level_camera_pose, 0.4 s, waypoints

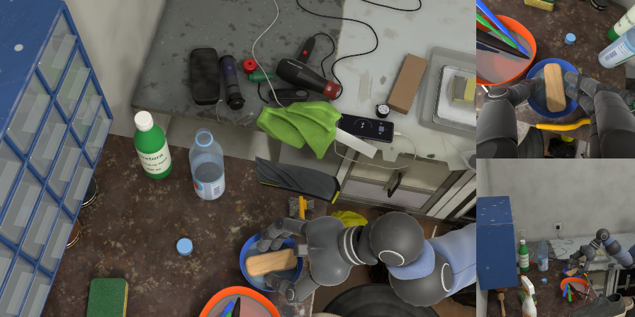R 66 927 254, -63 78 9, -4 -15 99, 41, tips 0 -35 177, 15 26 178, -15 31 178. Camera 992, 0 90 45, 100 0 0
R517732314437578509496485599041t500500500i500500500m500500500

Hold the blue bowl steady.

R517724314437577509496485599043t500501500i500506500m500501500
